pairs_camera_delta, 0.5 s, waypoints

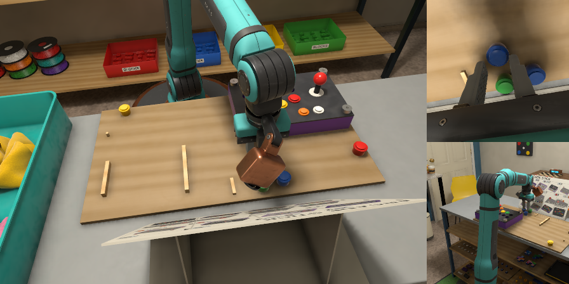R 107 29 684, 6 65 75, 99 -13 4, 30. Camera 610, -6 -66 -75

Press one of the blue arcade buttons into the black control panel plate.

position x=+0 y=+8 z=+10 rotation rx=-0.1 ry=+0.0 rz=+0.0
